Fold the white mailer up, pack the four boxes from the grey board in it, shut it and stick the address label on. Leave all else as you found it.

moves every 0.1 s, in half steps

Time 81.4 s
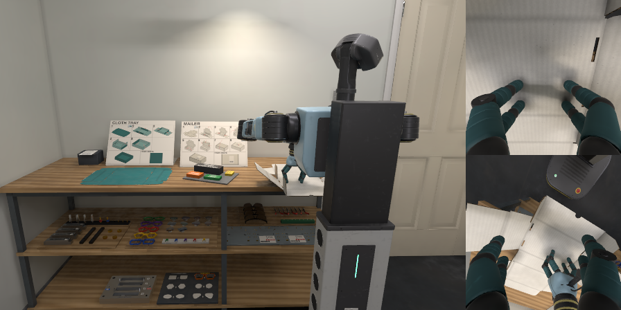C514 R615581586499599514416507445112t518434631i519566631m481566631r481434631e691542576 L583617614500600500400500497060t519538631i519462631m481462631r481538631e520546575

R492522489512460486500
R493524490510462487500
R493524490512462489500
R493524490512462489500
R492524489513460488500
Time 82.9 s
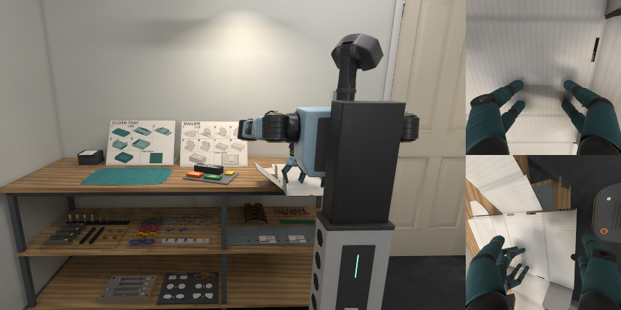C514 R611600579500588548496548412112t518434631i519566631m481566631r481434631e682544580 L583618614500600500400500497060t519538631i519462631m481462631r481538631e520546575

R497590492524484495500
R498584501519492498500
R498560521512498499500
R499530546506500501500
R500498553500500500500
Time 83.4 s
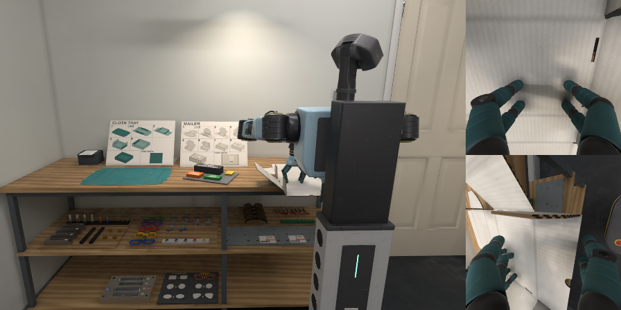C514 R610616581498581559503559419112t518434631i519566631m481566631r481434631e678550580 L583617614500600500400500497060t519538631i519462631m481462631r481538631e520546575

R500470543496500501500 Lt500497500
R500458533490500500500
R499462528478502501500i500493503m500493503 Lr500502500
R498472531470502500500i500490504m500490504
R498474537464502499500i500488505m500488505
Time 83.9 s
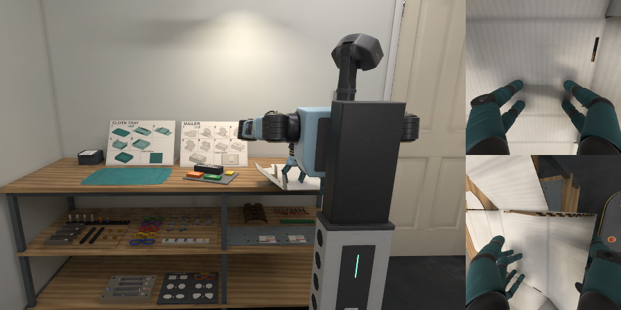C514 R611609587498588548504548412112t518434631i519573628m481574628r481434631e683544579 L583618615500600501400500496060t519538631i519462631m481462631r481538631e520546575

R497476542463500500500i500487505m500487505
R498478547463502500500i500486505m500486505
R497484550463502500500i500486505m500485506 Li500500501
R498488554463502500500i500486505m500485505
R498494557463502500500i500487505m500486505
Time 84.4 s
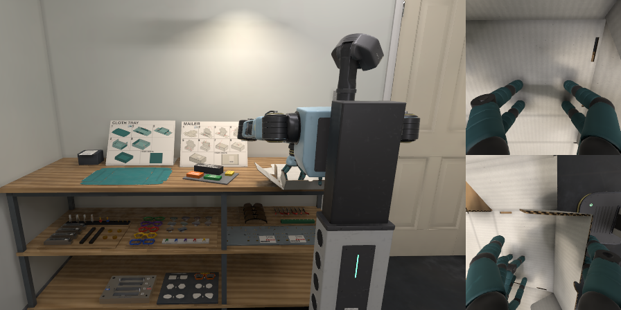C514 R610605594500598519504519402112t518434631i519568630m481568630r481434631e685540579 L583618615500600501400500496060t519538631i519462631m481462631r481538631e520546575

R496502558463502500500i500488505m500487505
R497518542470500500500i500489504
R498540514i500491503
R499552486496500501500i500495502 Lm500500499
R500558467i500498501m500497501
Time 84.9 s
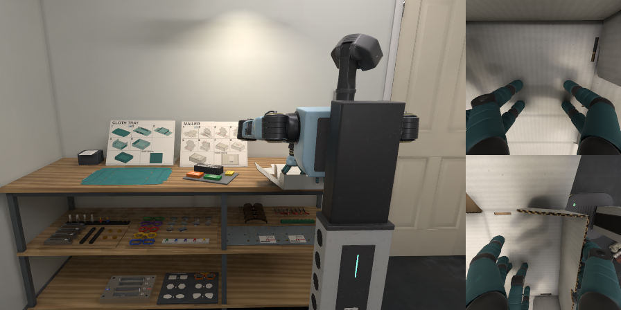C514 R610609600500600499504499400108t518434631i519558634m481558634r481434631e682543580 L583618615500600500400500496060t519538631i519462631m481462631r481538631e520546575

R502554469i500501500m500500501
R500546483i500503499m500502499
R499540496i500504499m500504499 Lm500500501
R500538500i500505498m500504498
R498530501i500505498m500504498 Lt499498501
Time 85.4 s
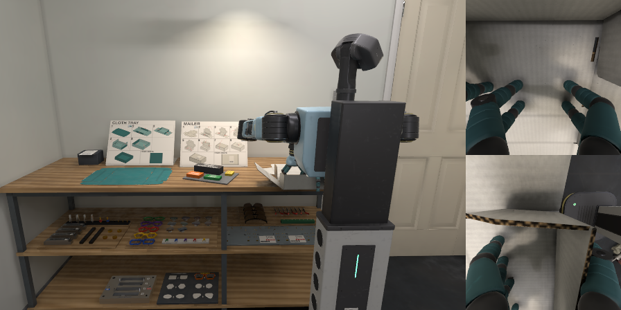C514 R610618596500600501504501400112t519434631i519561633m481561633r481433631e682547579 L583618615500600500400500496060t519538631i519462631m481462631r481538631e520546575

Ri500505498m500504498r500501500
Rm500504499
R501520504t500502501i500503499m500503499r500503501 Li500501500r500501500
Ri500502499
Rt500503502m500501499r500504502 Lt500498500
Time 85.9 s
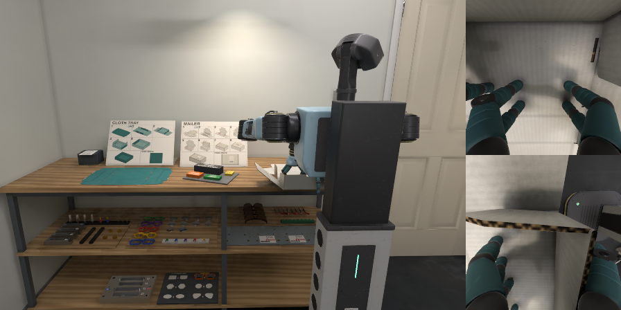C514 R610619595499600504504504400112t519432630i519566631m481566631r481432630e683548579 L583617614500600500400500496060t518538631i519462631m481462631r481539631e520546575

Rt500504502 L493510500500500500500
L486480505r500500501
Rt500504502r500505502 L471456512500498500500r500500501
Rt500504502 L455440516t501501500m500501500r500499500
L437448520500498500500e456468488
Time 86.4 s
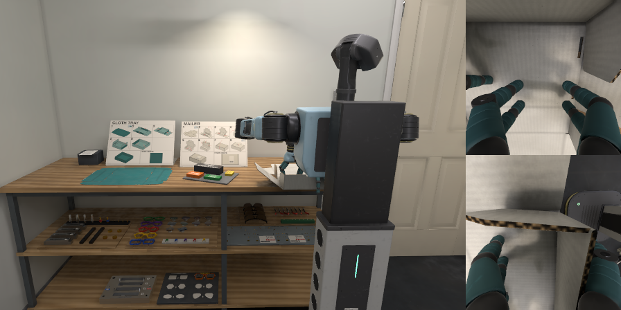C514 R610619596499600505504505400112t519434631i519567631m481567630r481434631e683548579 L579611616500600500400500496058t518536631i519462631m481462631r481539632e516544574

Ri500499500m500500501 L425462524e452474483
L429478536t500501500e465480486
Rm500499501 L441492554
L462502573i500499500
Rt499504501r500504502 L479508586
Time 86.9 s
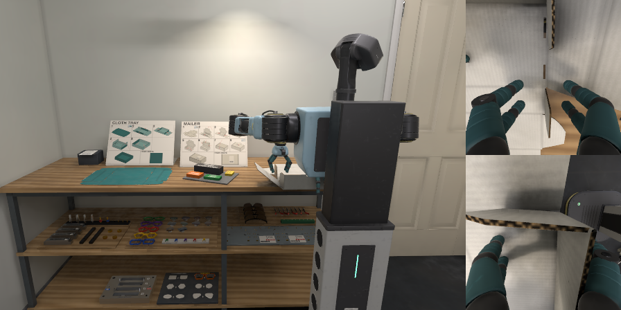C514 R610619596500600505504505400112t519434631i519566631m481567631r481434631e683548579 L565606625501600500400501495059t519538631i519462631m481462631r481538631e511540572

L492510573
Ri500500501m500499500 L498508544
hold
hold
Ri500499500
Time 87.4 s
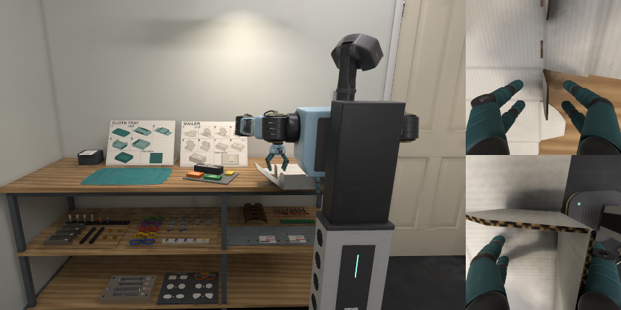C514 R610619596499600505504505400112t518434631i519567631m481566631r481434631e683548579 L563607634500600500400500495059t519538631i519462631m481462631r481538631e517541575

Ri500499500
Rt500503501 Lm500514500r500486500
hold
Lm500517498r500483498
Rm500501500 Lm500517496r500483496
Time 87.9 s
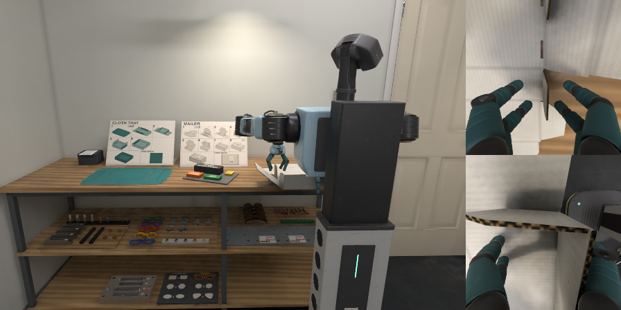C514 R610619596499600505504505400112t519434631i519565631m481565631r481434631e683548579 L564607634500600500400500495059t519538631i519462631m481476631r481524631e517541575

Lm500517495r500483495
Rt500502501 Lm500516494r500484494
Lm500516493r500484493
Lm500515492r500485492
Ri500501499 Lm500514492r500486492
Rr500504501 Lm500514492r500486492
Rt499502501 Lm500514492
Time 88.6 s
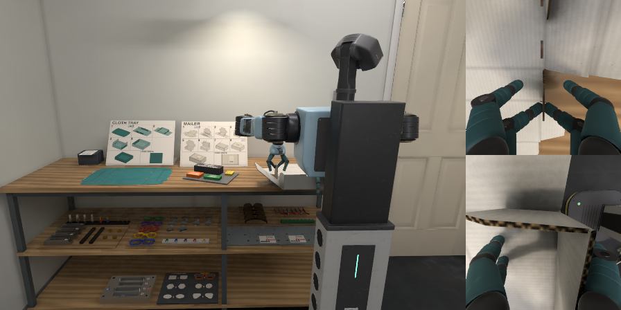C514 R610619596499600505504505400112t519434631i519566631m481567631r481434631e683548579 L563607634500600500400500495059t519538631i519462631m481493625r481507625e517541575

Lr500486492
Rm500499499
hold
L501494492
Ri500500501 L501482472
Rt500503502 L504474452
Rr500503502 L504476439
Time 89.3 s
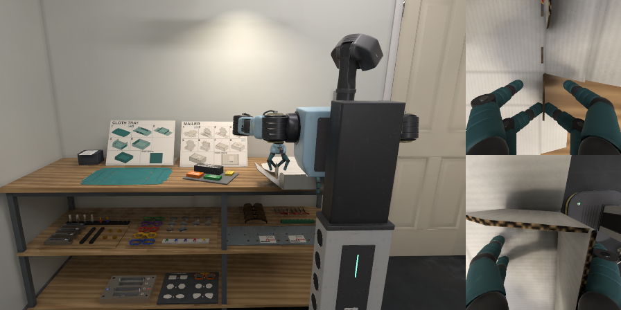C514 R610619596499600505504505400112t518434631i519567631m481565630r481434631e683548579 L564605630500600501400500495059t519538631i519462631m481493625r481507625e513540573

Rm500500501 L505486434e458486481
L505494434
Ri500499500m500500501 L505506434
L504518435
Rt500503501 L503530438
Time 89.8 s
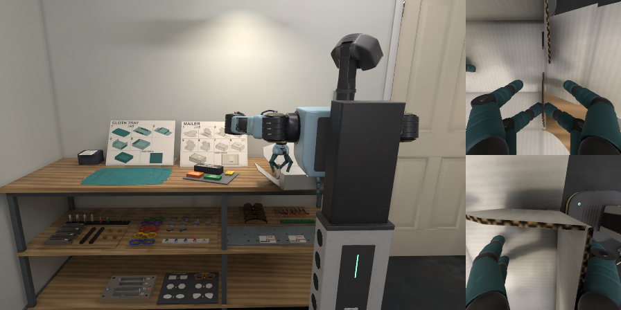C514 R610619596499600505504505400112t519434632i519566631m481566631r481434631e683547579 L565604615500600501400500495059t519538631i519462631m481493625r481507625e505539569

L502542443
L502540456
Rt500503501
L501514492
hold
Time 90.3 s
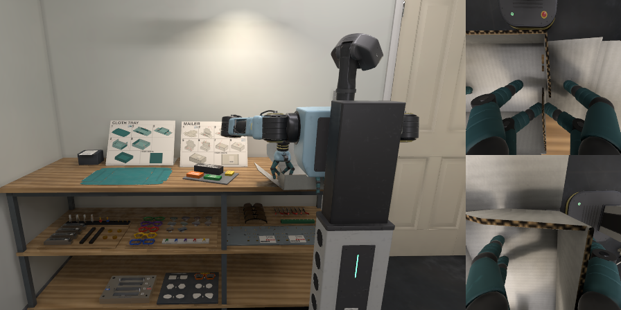C514 R610619596499600505504505400112t519434631i519566631m481566631r481434631e683547579 L566609607500600501400500495059t519538631i519462631m481493625r481507625e502541567

hold
Ri500501499
Lt500482500i500513500
Rt499503500r500502500 Lt500481501
Lt500481500i500517497
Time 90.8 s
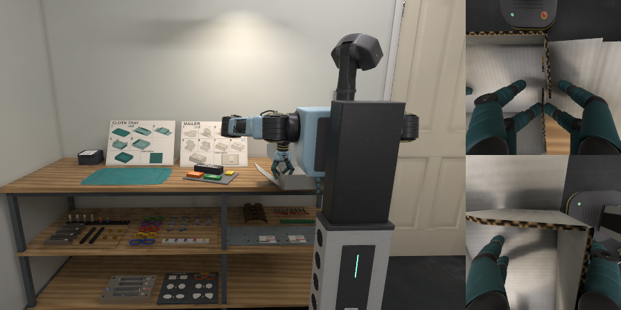C514 R610619596499600505504505400112t519434631i519566631m481566631r481434631e683547579 L566609607500600501400500495040t519525632i519469631m481493625r481507625e502541567

Lt500481498i500517496
Rt500503501 Lt500484497i500517495
Rt500503502 Li500516494
Ri500500501r500502502 Li500515493
Li500515492
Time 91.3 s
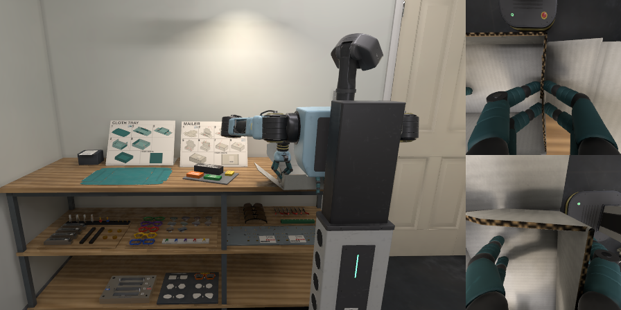C514 R610619596499600505504505400112t518434630i519567631m481566631r481434630e683548579 L566609607500600501400500495000t519506630i519490626m481493625r481507625e502541567

Lt500496499i500515492
hold
Rt500504502i500499500r500503501 Lt500496499i500514491
Rm500501500 Lt500493498
Lt500490496
Lt500487495i500513492
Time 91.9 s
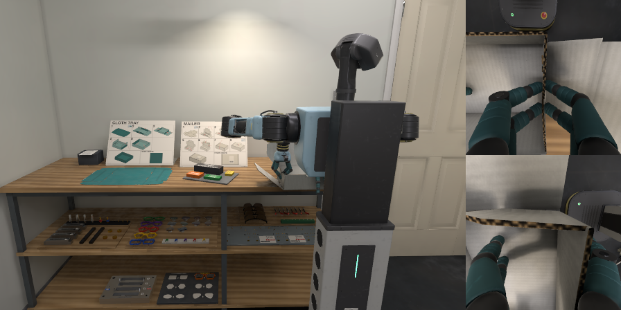C514 R610619596499600505504505400112t519434631i519566631m481567631r481434631e683548579 L566609607500600501400500495000t519507631i519493624m481493625r481507625e502541567

Rt500513500m500499500r500513500 L500506503t500485493
L501508502t500483491
L501510502500500500500
Rt500516501r500515501 L500512500
R502492496t500518502r500517502
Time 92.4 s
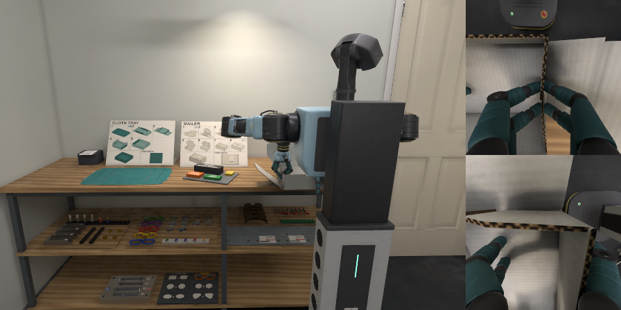C514 R610619596499600505504505400110t519440629i519566631m481566631r481439629e683548579 L566610607500600501400500495000t518504630i519491625m481493625r481507624e502541567

R501448494490498500500t500518502r500518502
R502406496493500500500t500517502r500517502
R503376498t500502501i500499501m500498501r500502501
R517382500494510499500t500513500i500477504m500477504r500519500
R534400505493524500500t500505500i500496500m500495500r500505500e534454489
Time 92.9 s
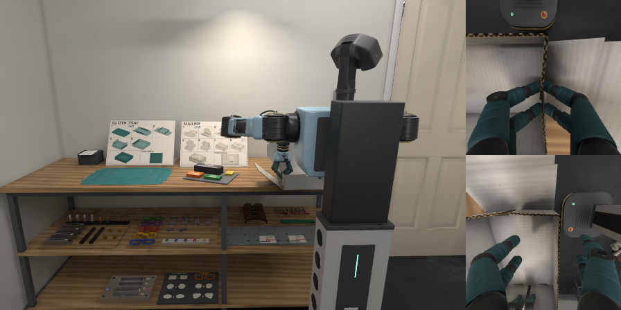C514 R611601596499600502503502400089t519457631i519562633m481562632r481456632e686540579 L566610607500600501400500495000t518504629i519491625m481493625r481507624e502541567

R549426508492538503500t500504500i500492499m500491499r500504500
R554448512495544504500t500499500i500497497m500497497r500499499 L500510500
R557466512495544504500i500493498m500493498
R557474512497544502500i500491499m500491499
R557478512497544502500i500490500m500489500
